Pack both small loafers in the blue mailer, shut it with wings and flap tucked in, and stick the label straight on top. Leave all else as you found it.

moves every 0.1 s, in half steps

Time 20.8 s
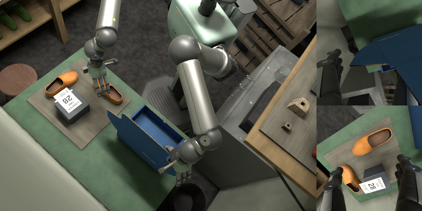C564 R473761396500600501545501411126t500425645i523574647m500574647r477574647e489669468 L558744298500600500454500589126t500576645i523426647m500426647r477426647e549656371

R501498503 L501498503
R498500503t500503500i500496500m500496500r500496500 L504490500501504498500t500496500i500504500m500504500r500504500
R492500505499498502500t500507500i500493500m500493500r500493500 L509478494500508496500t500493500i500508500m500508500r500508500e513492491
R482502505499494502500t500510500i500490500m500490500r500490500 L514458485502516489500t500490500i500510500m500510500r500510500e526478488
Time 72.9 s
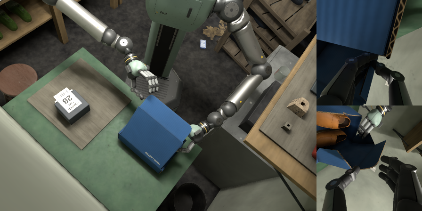C564 R528736371547521414564425517049t500466645i523537647m500533646r477532647e425697459 L565769322418519446557513419000t500513644i523511641m500498647r477499647e675741418

R507470478507482533500i500502500r500505500
R510472478507482533500i500499500
R512476477504482534500i500498500
R514478478506482532500i500498500
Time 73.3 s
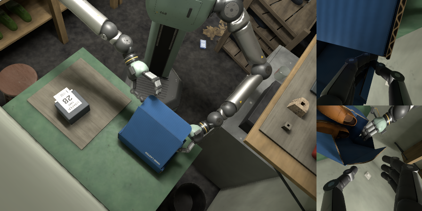C564 R530730366551536422578443525057t500462645i523539647m500537646r477537647e428681457 L565769322418519446557513419000t500513644i523511641m500498647r477499647e675741418

R516480475506482532500e538434467
R517480473506482532500
R517482473506482532500
R517482473506482532500
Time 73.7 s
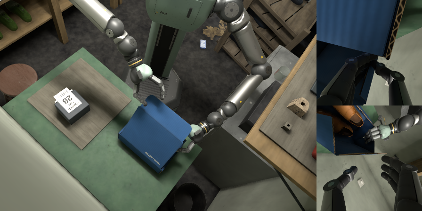C564 R534727360551551431586461534058t500462645i523538647m500537646r477537647e436668450 L565769322418519446557513419000t500513644i523511641m500498647r477499647e675741418

R520480472506482532500
R520482472506482532500
R519482474506484532500
R520482472504484531500e567452467
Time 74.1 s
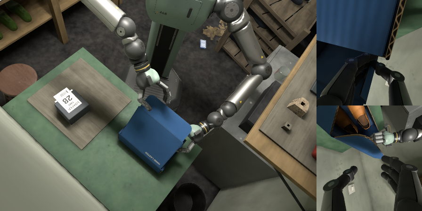C564 R538724353545566440587481545058t500461645i523538647m500537646r477537647e448658443 L565769322418519446557513419000t500513644i523511641m500498647r477499647e675741418

R520482472504482531500e573454468 Lm500521487
R520488472506482532500
R522488469506482532500
R526490467504482531500
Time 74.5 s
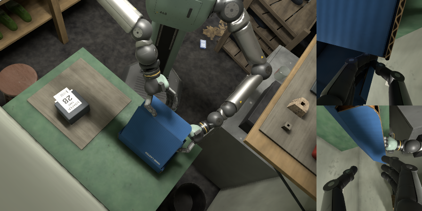C564 R542721347536578448582500557058t500461645i523538647m500537646r477537647e464648437 L565769322418519446557513419000t500513644i523511641m500498647r477499647e675741418

R529494466504482531500
R529496466504482531500
R527496465503482533500
R530500465504484531500
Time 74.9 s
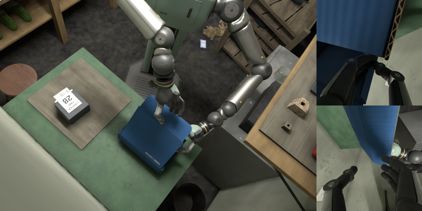C564 R549721339523586455571517568058t500461645i523538647m500537646r477537647e485644431 L565770322418519446557513419000t500513644i523511641m500498647r477499647e675741418

R533506464505486525500
R537516464507490514500
R540526467509496504500
R537536479513500499500
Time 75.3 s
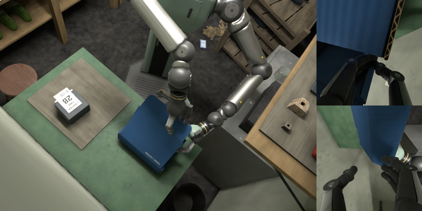C564 R557724330516591462563520575058t500461645i523538647m500537646r477537647e505649424 L565770322418519446557513419000t500513644i523511641m500498647r477499647e675741418

R529542500513502499500
R519544512512502500500
R510546514512502503500
R502550508512502503500
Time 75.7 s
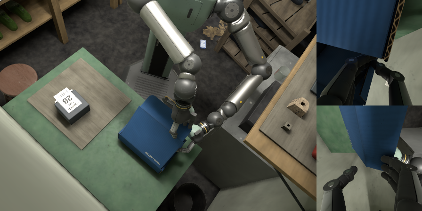C564 R562734331515595471564513576058t500461645i523536646m500537646r477537647e513656421 L565770322418519446557513419000t500513644i523511641m500498647r477499646e675741418

R499556502512502503500
R492554497512502503500
R488552492511500502500 L497494501
R485546490506500502500i500501501
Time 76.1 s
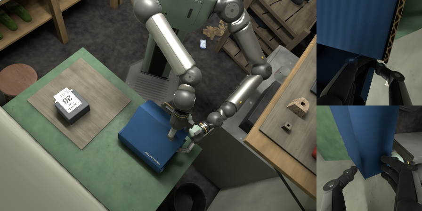C564 R562745330513597481565507576058t500461645i523537646m500537646r477537647e519665417 L565770322418519446557514419000t500513644i523511641m500498647r477499646e675741418

R483540486503500499500
R483530486501500498500
R487520491
R491510496500500500500i500498501
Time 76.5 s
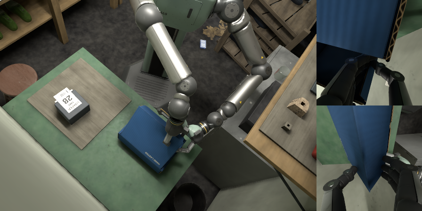C564 R559751327513598484565504576058t500461645i523539647m500537646r477537647e521672415 L565770322418519446557514419000t500513644i523511641m500498647r477499647e675741418

hold
Ri500497501
Ri500496500
hold
R496502502i500495500 Lt500492497m500511494r500508496
Ri500495500 L501498506t500501500m500501500r500501500
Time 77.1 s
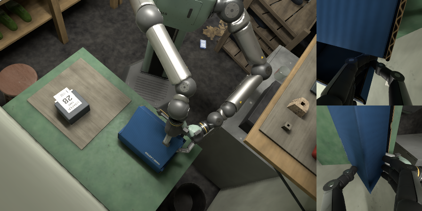C564 R559752327513598484565504576058t500461645i523539647m500537646r477537647e522673415 L565770322418519446557514419000t500513644i523511641m500498647r477499647e674741418

Li500499500m500499500r500499500
L501498506
Ri500495500 L509498515t500500499i500498500m500499499r500499499
Rt500500499i500495499 L523498531i500498500m500499499r500499499
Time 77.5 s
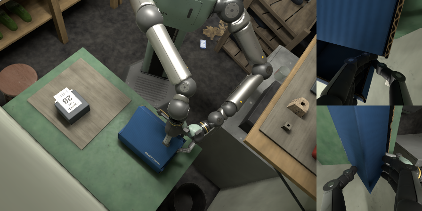C564 R559752327513598484565504576058t500461645i523538647m500537646r477537647e522673415 L566769323418519446557514419002t500516645i523510641m500497647r477497647e676740419

Ri500494499 L539498547t500504500i500494501m500495500r500495500
L553496555t500509500i500484503m500488500r500488500
R498506506495500504500t500501500 L564490534t500509500i500484503m500487500r500487500
R502514511490500508500 L574484488t500505500i500482504
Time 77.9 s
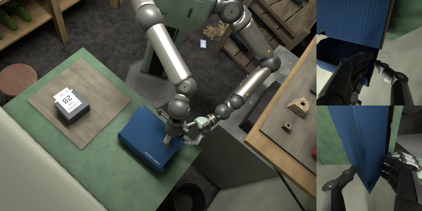C564 R559752327512598483564505576059t500460644i523537646m500537646r477537647e521672415 L578769332418519446557514419017t500523644i523498643m500488646r477488646e686734427

R508524517484500514500e491498499 L575482458t500501500i500486503
R514534523478500519500e494500498 L566482452t500498501i500490503
R518540528473500523500e497504498 L544486469t500497501
R518542528470500524500t500502500e507510497 L518492488t500497500
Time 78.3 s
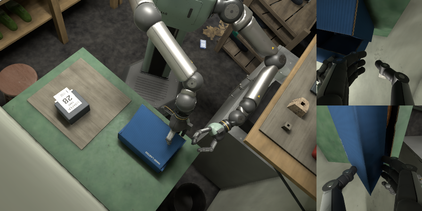C564 R562759331500595468563525574059t500461645i523536646m500537646r477537647e519671415 L591766324418519446557514419022t500523645i523484646m500483646r477484646e688730428

R515546524470500524500e519522496 Lt500497500
R514548523472500525500i500497501e529536495 Lt500497500
R511544519474500522500i500498501e530542493 Lt500497500
R509542515479500518500e528544494
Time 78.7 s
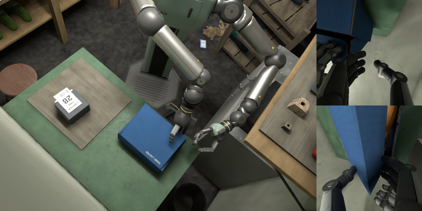C564 R566768335485585450556549567059t500461645i523536647m500537646r477537647e523676414 L592766323418519446557514419019t500520645i523483647m500483646r477483646e688730428

R506530513491500506500e512536493
R503514509508500491500
R501502506521500482500
R500500507526500478500t500504500i500496499
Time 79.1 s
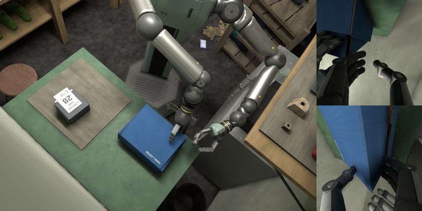C564 R567772337486586451557548567060t500460645i523538647m500537646r477537647e522680413 L592766323418519446557514419018t500519645i523483647m500483646r477483646e688730428

R500502507528498475500t500503500i500497499r500499500
R501504506528498475500t500505500m500498500r500498500
R503506507528500475500t500506500i500499500m500497500r500497500
R503510507528500475500t500502500i500502500m500500501r500501500
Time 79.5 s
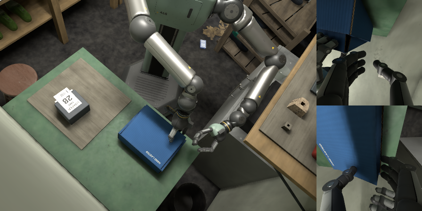C564 R568773338503596472563519575058t500461645i523535647m500536646r477536647e516683411 L592766323418519446557514419018t500519645i523483647m500483646r477483646e688730428

R501512506528500475500m500501500
R500514504527500477500r500502500
R500516504524500477500
R500516504518500483500
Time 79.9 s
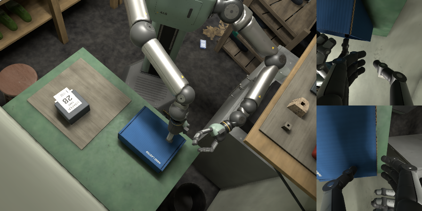C564 R569776339520598492565493576058t500461645i523537646m500537646r477537647e518690410 L592766323418519446557514419018t500519645i523483647m500483646r477483646e688730428

R497512505512500489500t500502500
R498504506
hold
hold
hold
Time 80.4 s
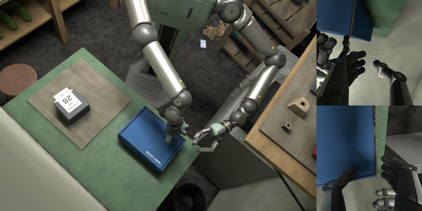C564 R569777338524597496564487575058t500461645i523537646m500537646r477537647e520692410 L592766323418519446557514419018t500519645i523483647m500483646r477483646e688730428

hold
hold
L497498501
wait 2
Rt500502501
R500502507t500503500i500498500m500498500r500498500 Lt500498500i500502500m500501500r500501500
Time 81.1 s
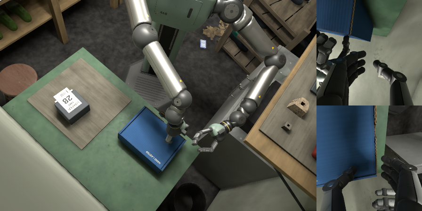C564 R569777338524597496564487575058t500461645i523537646m500537646r477537647e520692410 L592766323418519446557514419018t500519645i523483647m500483646r477483646e688730427

R500492507t500505500i500495500m500495500r500495500 L495498504498502496500t500495500i500505500m500504500r500504500
R497478508 L490496508495504492500
R482464512500504493500t500505500i500495500m500495500r500495500 L484494514491508487500t500495500i500504500m500504500r500504500
R465458521500510488500i500499500m500499500r500498500 L478494519489512484500t500498499i500501500m500501500r500501500
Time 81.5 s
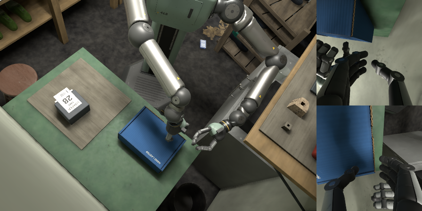C564 R568773339526596497565485575049t500465645i523532647m500533646r477532647e515689410 L590766324417522448554508417010t500514645i523488647m500486646r477487646e688729427

R444468528499516483500t500511498i500495499m500495499r500494499 L474494519490512482500t500492497i500504499m500503499r500504499
R432484535499520476500t500502500i500498500m500498500r500498500 L475494517490512482500t500499500i500501500m500502500r500502500
R426490538498522473500t500506499i500496500m500496500r500496500e338524527 L475494517489514481500t500497499i500502499
R425488540500524471500t500497501i500500501m500500501r500501501 L474494519489514481500t500503502i500499501m500499501r500499501
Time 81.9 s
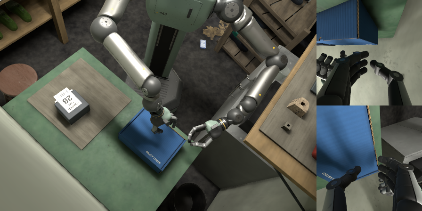C564 R553768346542590490573473563040t500471644i523529646m500529646r477528647e481690412 L584765328416531455545492411004t500511644i523490646m500489646r477489646e688727424

R425488542500524471500i500501500r500501500 L476494518489514481500t500502501i500499500m500500501r500500501
R422490543498526470500 L476492518489514481500
R422492543498526470500 L475494520489512481500m500501500
R421492542500524471500 L474494519487512480500
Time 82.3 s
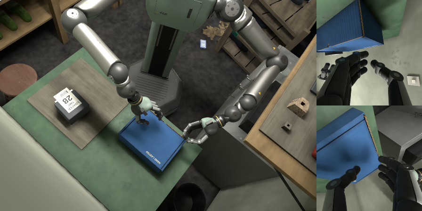C564 R536766355558579479576457548043t500469645i523530646m500530647r477530647e451700427 L579764332417539460534478409006t500512645i523489646m500488647r477489647e686725421

R422492540500524471500 L475494517487514480500r500500499
R422494540498524470500e416536598 L475492517489514481500
R424494541498524470500 L474494519490514479500
R425492542500524471500 L475494520490514479500
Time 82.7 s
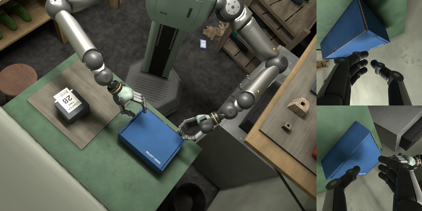C564 R520764363568565466573441534043t500469645i523530646m500530647r477530647e431708448 L573763336420548465520466408006t500512645i523489646m500489647r477489646e684723417

R425494542500524471500 L476494518489512481500
R427492539498526473500 L475494517489512481500
R430492538497526475500 L475494517489514481500
R433494538497526475500 L476492518489514481500
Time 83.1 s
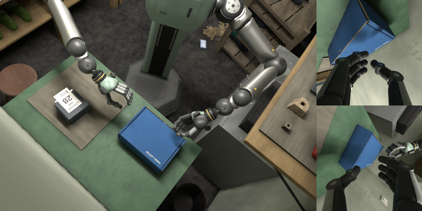C564 R504762371572550452565427521043t500468645i523530646m500530647r477530647e421712472 L568763339424557468505456410006t500512645i523489646m500489647r477489646e680722413

R436494537496528476500 L476494518489514481500
R438492537498530477500 L476494518489512481500
R442492534497530479500 L475494517489512481500
R442494534497530479500 L475494517487514480500
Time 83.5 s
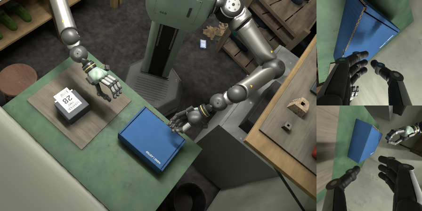C564 R490761378566538435555417508043t500468645i523530646m500530647r477530647e417710492 L562762343430565469490448415006t500512645i523489646m500489647r477489646e676720407

R443494533497532482500 L475496520487514480500e469486471
R446492532497532482500 L476494518489512481500e469482471
R452492531496532483500 L476494518489512481500
R454492530498532484500 L476494518489514481500
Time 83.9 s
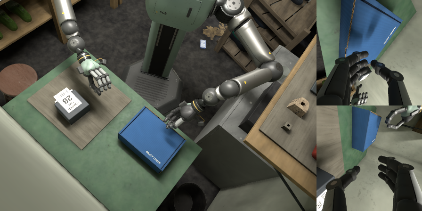C564 R478759384552529420545411497043t500468645i523530646m500530647r477530647e417705506 L557761347438572469473444422006t500512645i523489646m500489647r477489646e669717401

R456492528497534486500 L476494518489514481500
R457492527499536487500 L476494518489512481500
R457492527499536487500 L475496520490512479500
R458492528499536487500 L475494517490514479500
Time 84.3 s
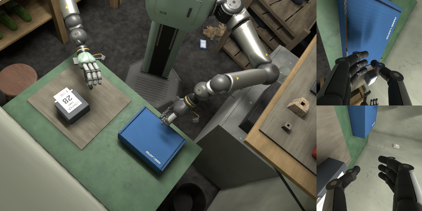C564 R467757389532524408533407487043t500468645i523530646m500530647r477530647e418699514 L551761350446578469457443430006t500512645i523489646m500489647r477489646e661714395

R459492526499536487500 L475494517489514481500
R459492526499536487500 L475494520489512481500
R459496526498536489500 L476494518489512481500
R460502525498536489500 L476494518489512481500e453468477
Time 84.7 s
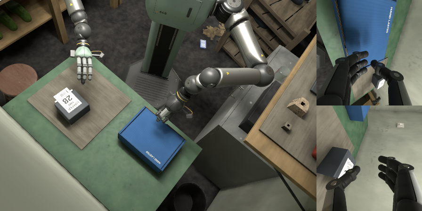C564 R457757394507522403520404480043t500468645i523530646m500530647r477530647e419697517 L546760354455583467442445440006t500512645i523489646m500489647r477489646e651710390

R459512523499536487500 L481494514491510485500e461466482
R462522523499536487500 L488496511494508491500e478470490
R462532523499536490500 L496498507496504495500e489486495
R462542523500536488500 Le489496498
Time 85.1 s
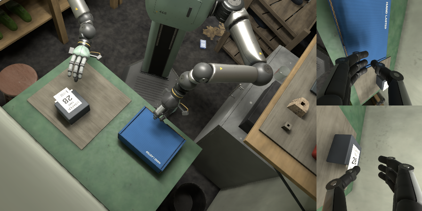C564 R447762399483522404505403477043t500468645i523530646m500530647r477530647e418701514 L543759356459584465436446445006t500512645i523489646m500489647r477489646e646704387

R459548523499538487500
R462552523498536489500
R469540518498528492500
R481526511499520494500
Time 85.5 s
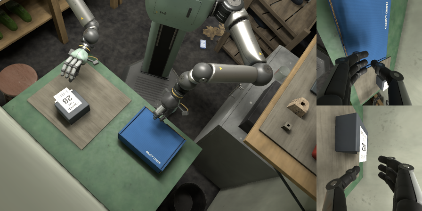C564 R438773403463524410491403478043t500468645i523530646m500530647r477530647e418712507 L543759355459584465436446445006t500512645i523489646m500489647r477489646e645703387

R490512508499512497500
hold
R502498501
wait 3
R504496500
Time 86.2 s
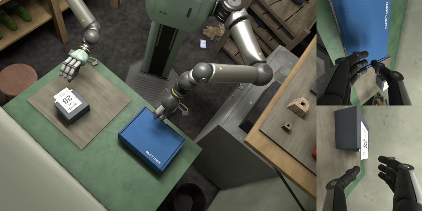C564 R437774404460524411490403478043t500468645i523530646m500530647r477530647e419715505 L543760355459584465436446445006t500512645i523489646m500489647r477489646e645703387

R507496500 L506500502
hold
hold
hold
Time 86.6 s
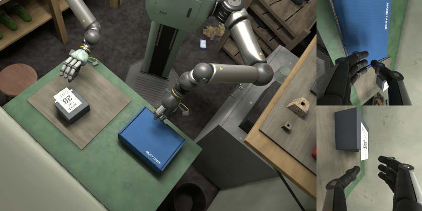C564 R438774404460524411490403478043t500468645i523530646m500530647r477530647e419715505 L544760355459584465436446445006t500512645i523489646m500489647r477489646e646704387

R507514493t500503500i500498500m500497500r500497500e500512478
R512528484t500505500i500495500m500494500r500495500
R507530474t500505500r500495500
R500530467t500505500i500495500m500494500r500495500
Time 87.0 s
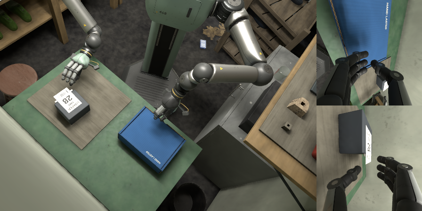C564 R439779400461524411490403478036t500472645i523527646m500525647r477526647e419720500 L544760355459584465436446445006t500512645i523489646m500489647r477489646e646704387

R491518459t500505500i500496500m500494500r500495500
R483504456t500505500i500496500m500494500r500495500
R483498460t500505500i500496500m500494500r500495500
R489498469t500505500i500496500m500494500r500495500
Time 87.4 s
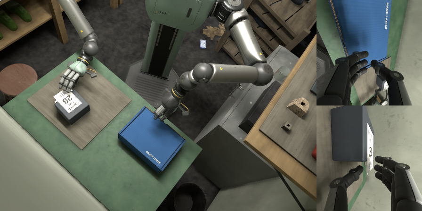C564 R436781391460524411490403478024t500477645i523522646m500519647r477520647e420722496 L543760355459584465436446445006t500512645i523489646m500489647r477489646e646704387

R495498482t500505500i500496500m500494500r500495500
Rt500505500i500496500m500494500r500495500
Rt500505500i500496500m500494500r500495500
Rt500505500i500496500m500494500r500495500
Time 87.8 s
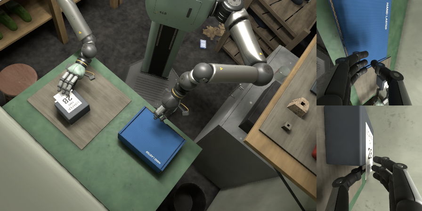C564 R435782388460524411490403478012t500483645i523517646m500512647r477515647e420722495 L544760355459584465436446445006t500512645i523489646m500489647r477489646e646704387

Rt500505500i500496500m500494499r500495500
Rt500505500i500496500m500494499r500495500
Rt500505500i500496500r500495500
Rt500505500i500496500m500497500r500495500
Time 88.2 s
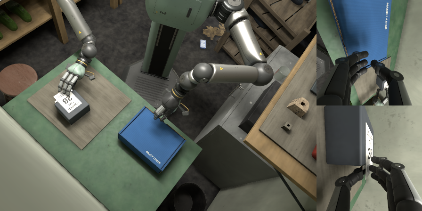C564 R435782388460524411490403478001t500487645i523514646m500506646r477510647e420722495 L544760355459584465436446445006t500512645i523489646m500489647r477489646e646704387

Rt500505500i500496500m500501500r500495500
Rt500501500i500496500
Ri500495501
Ri500495500
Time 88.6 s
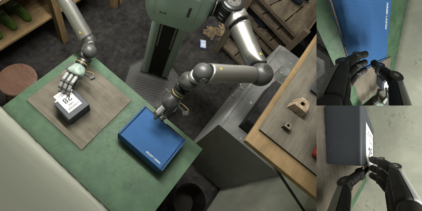C564 R435782388460524411490403478000t500490645i523509647m500507647r477505647e420722495 L544760355459584465436446445006t500512645i523489646m500489647r477489646e646704387

Rt500502500i500500499
Rt500506498i500500499m500498499r500497499
Rt500509496i500499498m500496498r500496498
R502496501500498500500i500497499
